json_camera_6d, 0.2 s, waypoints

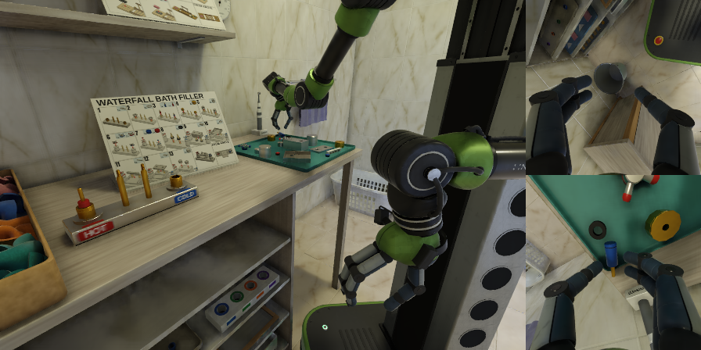R 101 -260 1344, -4 90 44, -92 14 -37, 29, tips 0 -24 145, 12 22 146, -12 23 146. L 177 201 411, -35 88 33, 93 31 17, 60, tips 0 39 145, 12 -38 146, -12 -38 146. Base. Camera 314, -2 -93 -36
{"right": {"position": [0.101, -0.260, 1.344], "rotation": [0.394, 0.420, -0.818, -0.918, 0.139, -0.371], "gripper": 0.029, "thumb": [0.000, -0.024, 0.145], "index": [0.012, 0.022, 0.146], "middle": [-0.012, 0.023, 0.146]}, "left": {"position": [0.177, 0.201, 0.411], "rotation": [-0.044, -0.365, 0.930, 0.935, 0.313, 0.167], "gripper": 0.060, "thumb": [0.000, 0.039, 0.145], "index": [0.012, -0.038, 0.146], "middle": [-0.012, -0.038, 0.146]}, "base": [0.000, 0.000, 0.000]}

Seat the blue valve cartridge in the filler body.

{"right": {"position": [0.100, -0.250, 1.347], "rotation": [0.386, 0.420, -0.821, -0.921, 0.137, -0.364], "gripper": 0.029, "thumb": [0.000, -0.024, 0.145], "index": [0.012, 0.022, 0.146], "middle": [-0.012, 0.023, 0.146]}, "left": {"position": [0.177, 0.201, 0.411], "rotation": [-0.044, -0.366, 0.930, 0.935, 0.313, 0.167], "gripper": 0.060, "thumb": [0.000, 0.039, 0.145], "index": [0.012, -0.039, 0.147], "middle": [-0.012, -0.039, 0.147]}, "base": [0.000, 0.000, 0.000]}
